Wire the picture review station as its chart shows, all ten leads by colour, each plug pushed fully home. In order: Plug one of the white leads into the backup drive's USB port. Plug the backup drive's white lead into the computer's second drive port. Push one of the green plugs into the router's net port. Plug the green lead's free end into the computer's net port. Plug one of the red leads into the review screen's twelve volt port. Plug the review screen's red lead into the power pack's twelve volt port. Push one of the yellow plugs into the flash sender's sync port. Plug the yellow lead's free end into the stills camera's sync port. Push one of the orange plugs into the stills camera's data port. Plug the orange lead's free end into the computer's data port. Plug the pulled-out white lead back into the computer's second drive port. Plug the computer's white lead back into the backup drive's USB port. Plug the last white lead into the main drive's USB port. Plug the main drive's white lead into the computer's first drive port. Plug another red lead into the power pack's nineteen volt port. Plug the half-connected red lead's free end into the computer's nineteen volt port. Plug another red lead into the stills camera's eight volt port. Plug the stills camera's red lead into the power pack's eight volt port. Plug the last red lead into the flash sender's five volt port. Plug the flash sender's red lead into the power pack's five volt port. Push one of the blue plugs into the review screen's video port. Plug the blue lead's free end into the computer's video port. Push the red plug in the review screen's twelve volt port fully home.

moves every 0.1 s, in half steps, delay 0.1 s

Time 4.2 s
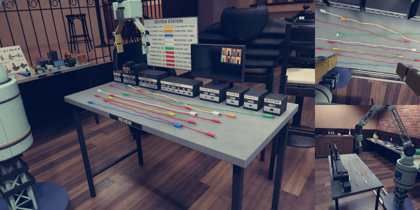C521 R461550565501600498574498432176e376384551

R479520542
R487514527
R492506513
hold
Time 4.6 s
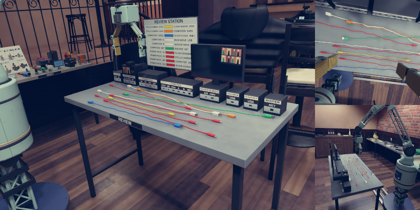C521 R457554572500600499574499432176e376385554

R500500500
hold
hold
B500498500
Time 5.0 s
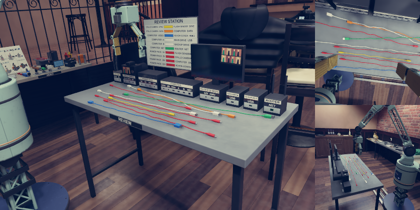C521 R457554572500600500574500432176e376385554

B500492500
B500484500
B500476500
B500469500
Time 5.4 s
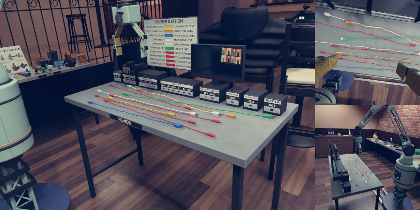C521 R462554568500600500574500432176e381385550

B499462500
B499456500
B500451500
B500445500
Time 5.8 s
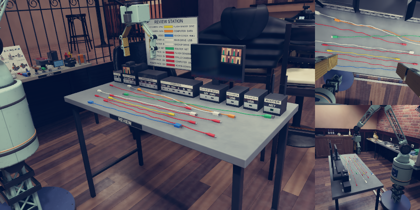C521 R475554555500600500574500432176e394385537

B500441500
B499437500
B499435500
B500434500
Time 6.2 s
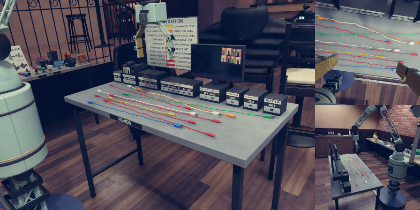C521 R495553536500600500574500432176e414385518

B500433500
B499434501
B499435501
B500436500
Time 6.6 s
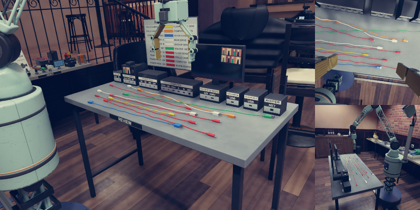C521 R516554517500600500574500433176e435385499

B500439500
B499443500
B499448500
B500453500
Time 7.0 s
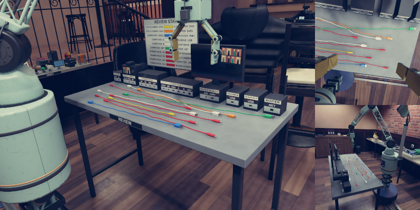C521 R535554500500600500574500432176e454385482

B500459500
B500466500
B500474500
B499481500
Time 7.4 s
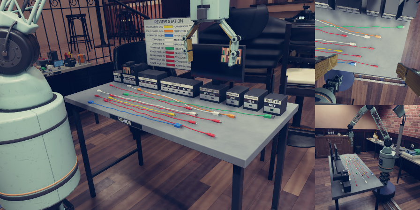C521 R546554490500600500574501432176e465385471

B500488500
hold
hold
hold
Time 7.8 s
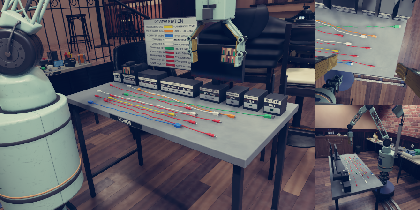C521 R548554488500600500574500433176e467385469

hold
hold
hold
hold
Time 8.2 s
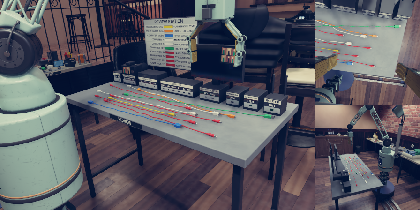C521 R548554488500600500574500433176e467385469

hold
R500508500e500508500
R500522500e500522500
R500536500e500536500
R500546500e502544500
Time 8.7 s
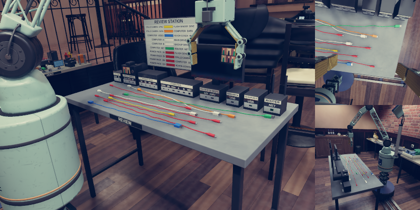C521 R548558488500600500574500433176e468389469

R500554500e506548501
R500550500e504544500
R500540500e500540500
R500536500e498538500
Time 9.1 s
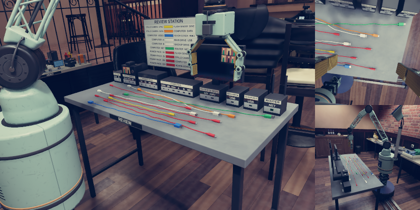C521 R548569488500600500574500433176e468399469

R502540500e500540500
R500542500e500540500
R500538500e498540500
R500540500e500540500
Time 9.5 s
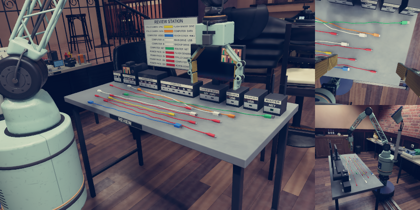C521 R548578488500600500574500433176e468408469

R500540500e500540500
R500540500e500540500
R500534500e496538500
R500526500e490534499
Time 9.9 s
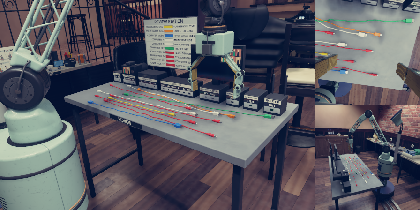C521 R548586488500600500574500433176e468416469

R500512500e492520499
hold
hold
hold
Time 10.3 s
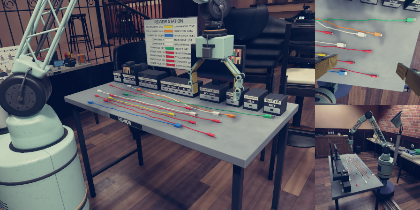C521 R548587488500600500574500433176e467419469

hold
E501500
E514499
E541496
E571493
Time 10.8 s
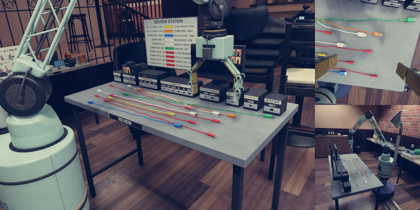C521 R548587488500600500574500433176e467419469

E588492
E583492
E557495
hold
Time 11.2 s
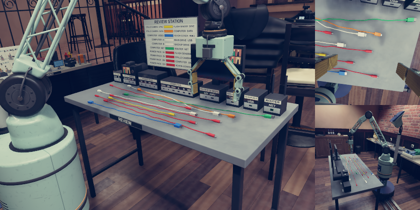C521 R548588488500600500574500433176e467419469

hold
hold
hold
hold
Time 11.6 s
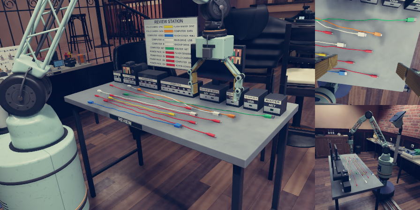C521 R548588488500600500574500433176e467419469

hold
R489500510
R476500523
R455500542
R437500560
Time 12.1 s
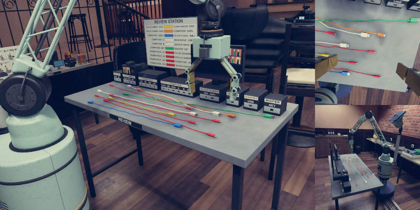C521 R543588492500600500574500432176e464417472

R420500575
R410500583
R405500587
R404500589
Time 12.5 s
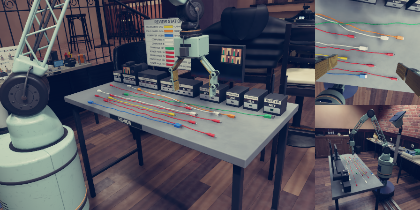C521 R524588510501600499574498432176e453413481

R404498589
R404500589
R404500589
R407500588
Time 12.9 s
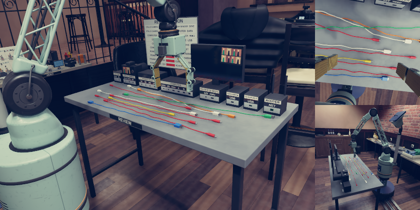C521 R503588529502600498574497432176e441410490

R414500581
R422500572
R434500560
R450500546
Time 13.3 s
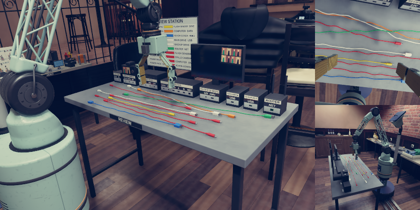C521 R486588545502600498574497432176e433409497

R466500531
R481500519
R492500509
hold
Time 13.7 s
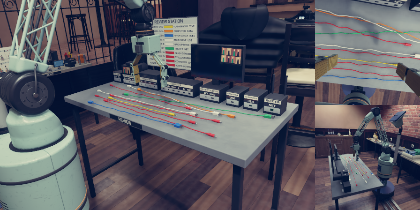C521 R481587550501600499574499433176e430409499

hold
hold
R491500506
R479500518
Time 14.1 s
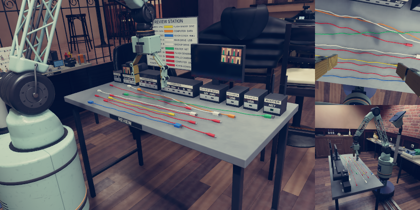C521 R481588550500600500574500433176e431409499

R463498536
R448498550
R429500564
R418500574502500501500
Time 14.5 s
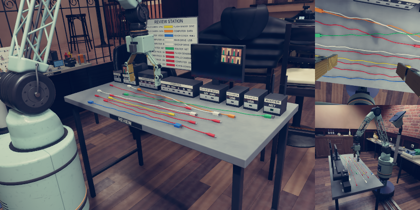C521 R470587560501600499574499432176e425409505

R415500579
R413500578
R412500580
R412500580
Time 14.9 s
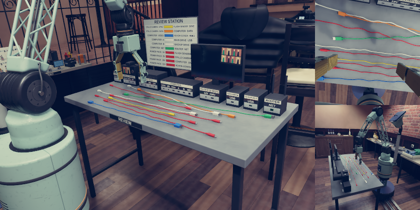C521 R451587578502600499573498432176e415410513

R414500581
R412500580
R412500580
R415500579
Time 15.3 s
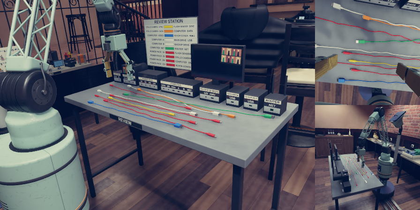C521 R432587595502600499573498432176e406413523

R425502571
R434500560
R446500549
R458500537
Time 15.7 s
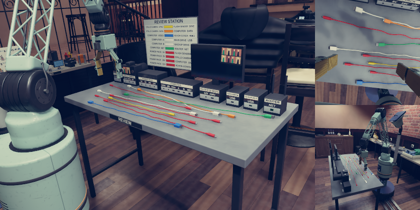C521 R418587608502600499574498432176e399416530

R473500528
R483500515
hold
R499500502
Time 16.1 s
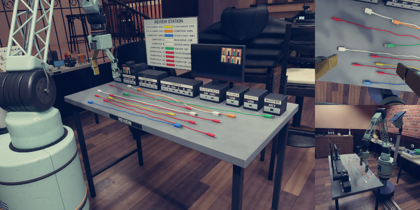C521 R413587612501600499574499432176e398417532

hold
hold
R510502492502504501460
R523502482502508501460
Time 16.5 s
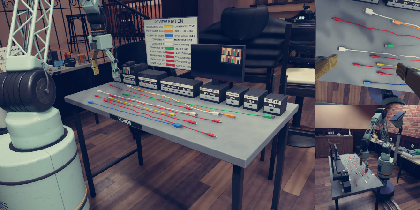C521 R414587612500600500573500432176e398417532

R543504465500516500460
R560506450500524500460
R578510436500530500460
R588510423498532499460
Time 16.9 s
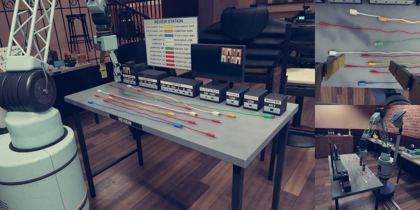C521 R427589601499600501560501420133e405415527

R595510420498534499460
R595510420498536499460
R594510422497536498460
R595510420495534497465
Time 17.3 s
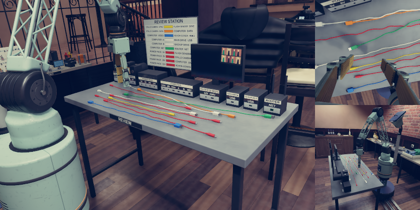C521 R447591584498600502537502407077e416413518

R595510420496534495500
R594512422498534496500
R594512422497536498500
R595510420495536497500
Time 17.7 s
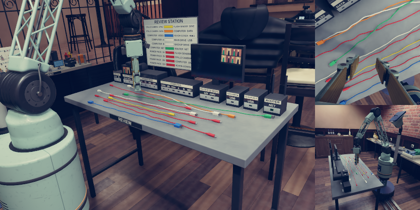C521 R468593567497600502512503401057e428412511

R595510420496536495500
R593512419496534495500
R595512420495534497500
R594512422495536497500
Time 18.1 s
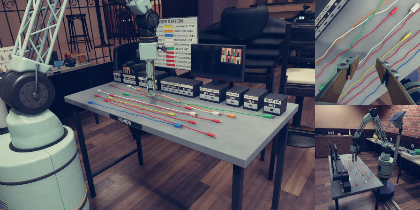C521 R488595550497600503485502401057e440414503

R595510420493536496500
R597510421494534494500
R595512423496534495500
R591512422495534497500
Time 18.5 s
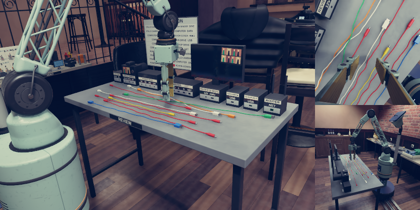C521 R508598533498600502459501409057e453417494

R587510429495532497500
R575508436496528495500
R562508449496524495500
R548506461496518495500
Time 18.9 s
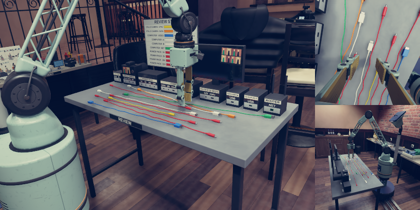C521 R525600519498600502440500420057e463420487

R532504475496512495500
R520502484
R509502494497502498500
hold
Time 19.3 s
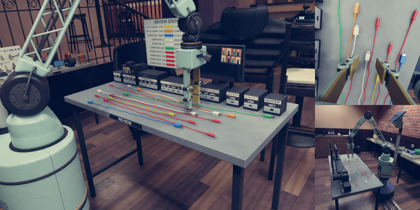C521 R529600515499600501436500423057e465421486

hold
hold
R500512504499502497471
R499524506499504497500
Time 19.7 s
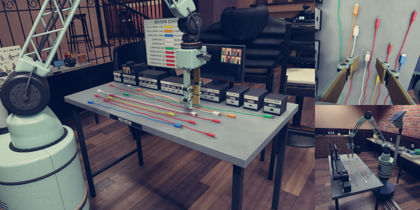C521 R529601515500600501435500424057e466421487

R499538506500504500500
R497540505
R498534503500502500500
R497522501
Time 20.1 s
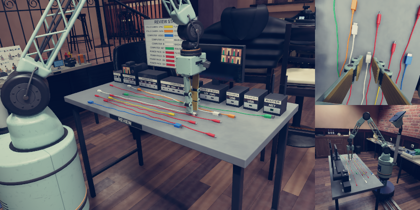C521 R529609516499600500434499425028e471426490

R500510500
hold
hold
R500500500500500500473
hold
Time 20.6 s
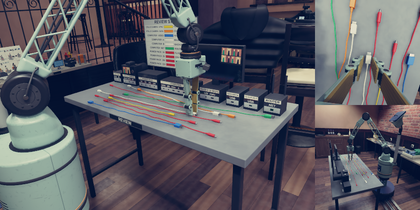C521 R529611516500600500433500425028e471426490

hold
hold
hold
hold
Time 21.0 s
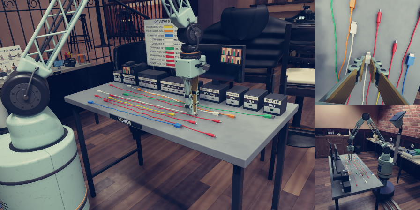C521 R529611516500600500433500425016e471426490

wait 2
R500486500
R503470499500498500500
R511448497500490500500
R527440495500478500500
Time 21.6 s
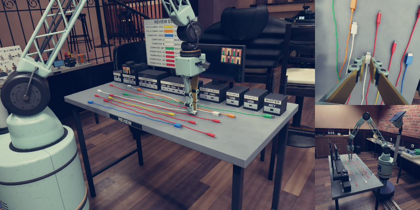C521 R529606516500600500435500424016e467423488

R547456492500458500500
R568484489500440500500
R577502487499432502500
R580504486500432500500
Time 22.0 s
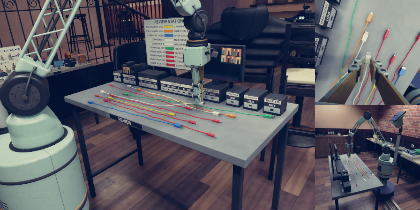C521 R541598514499600500465500406016e472425485

R580502486500432496500
R578502485500430496500
R577502487500430496500
R578504485498432496500
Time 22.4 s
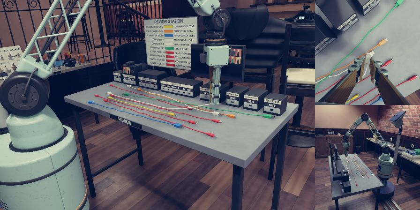C521 R558599511498600501518501402016e481432483

R578502488500434496500
R580504489500434496500
R584512491500444496500
R583520495500460496500
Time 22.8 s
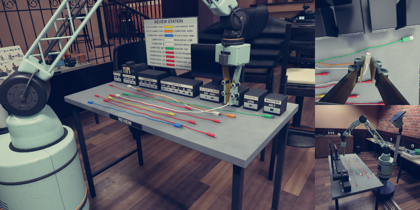C521 R575599509498600500563501422016e491440482

R573524501500478496500
R556524504
R535522508
R516518508
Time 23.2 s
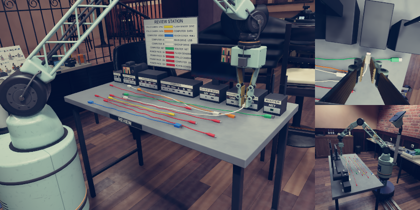C521 R589604509498600501573502432016e500449483

R505508503
hold
hold
hold
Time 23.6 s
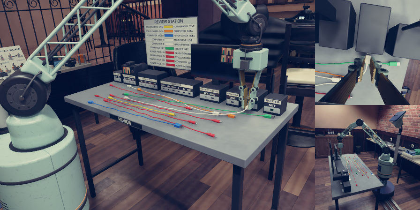C521 R591606510500600501573500432016e500449483

R503502507499500502500
R505502510
R510502511
R508500510
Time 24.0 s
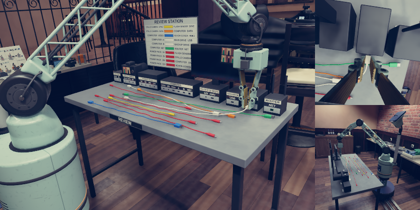C521 R591606511499600500573500432016e501451485

R510500511
R511500512
R513500513
R514500516
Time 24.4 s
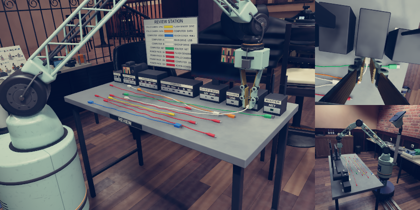C521 R593606512499600500573501432016e502453486

hold
hold
R503500502
R499500497
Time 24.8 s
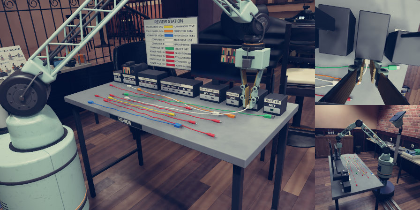C521 R593606513498600499573501432016e502452486

R497500498
hold
hold
R498500499499500502515
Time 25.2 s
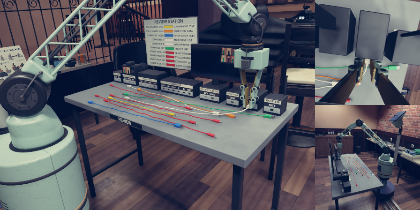C521 R593606513500600500573500432016e502452485

R497500498500500500508
hold
R498500499
hold
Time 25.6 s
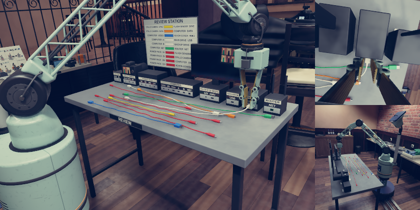C521 R593606512500600500573500432024e501451485

hold
R498492499
R497480498
R479470496
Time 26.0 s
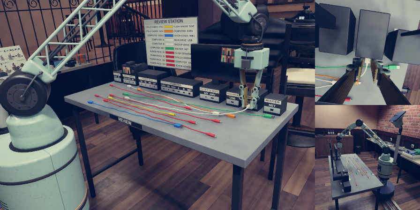C521 R592605512500600500573500432024e501450485

R450466493
R418470498500494500532
R395484517500484500500
R384498538499474502500
